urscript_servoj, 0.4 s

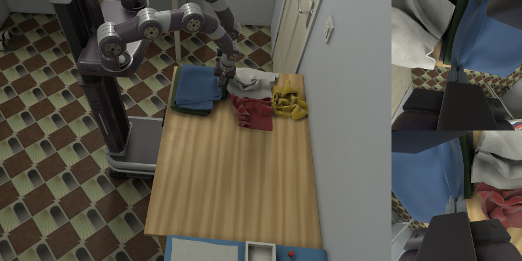R joints -18 73 4 68 4 45 -75, 491 -34 883, -19 -1 -98, 98 0 -19, 6. L joints -10 69 9 71 2 41 -76, 495 105 883, -18 0 -98, -98 -11 18, 5. Torso joints 839. Base. Camera 496 -1177 2140, -6 56 -83, 99 10 -1
servoj([-0.3207, 1.2760, 0.0755, 1.1926, 0.0733, 0.7782, -1.3080]) # right
rq_move(237) # right
servoj([-0.1786, 1.2001, 0.1619, 1.2382, 0.0423, 0.7164, -1.3195]) # left
rq_move(241) # left
set_torso([0.839])
set_base([0.000, 0.000, 0.0000])

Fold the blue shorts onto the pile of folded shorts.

servoj([-0.3190, 1.2565, 0.0769, 1.2038, 0.0719, 0.7857, -1.3082]) # right
rq_move(241) # right
servoj([-0.1787, 1.1729, 0.1768, 1.2445, 0.0421, 0.7235, -1.3191]) # left
rq_move(245) # left
set_torso([0.819])
